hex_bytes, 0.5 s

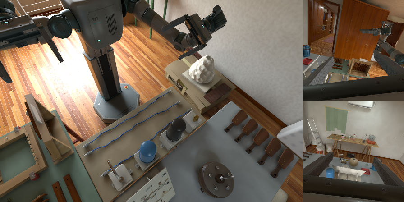R -315 324 298, 62 22 -76, -77 -3 -64, 128. L 115 388 525, -82 9 -56, -55 -39 74, 128. Base. Camera 1017, 5 85 52, 100 -6 0

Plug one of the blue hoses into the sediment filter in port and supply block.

7FD80C7F78008037FE00080280980A7FF80180100086D719874
